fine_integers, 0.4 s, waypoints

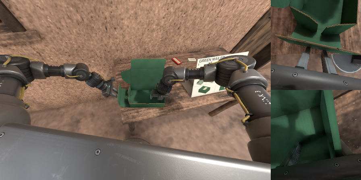R 511 -108 16, 18 4 -98, 15 -99 -1, 79. L 469 197 61, 9 -55 -83, -99 -16 0, 30. Base. Head 8 55. Camera 118 9 651, 57 8 -82, 14 -99 0
51088,-10764,1551,-30913,-2253,-2930,7909,46901,19696,6068,20530,-17457,6213,2957,0,0,0,1410,9589

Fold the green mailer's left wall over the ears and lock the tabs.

51146,-10628,326,-31155,-2414,-2921,8021,47380,18950,6675,21466,-16276,6067,3657,0,0,-3,1383,9580
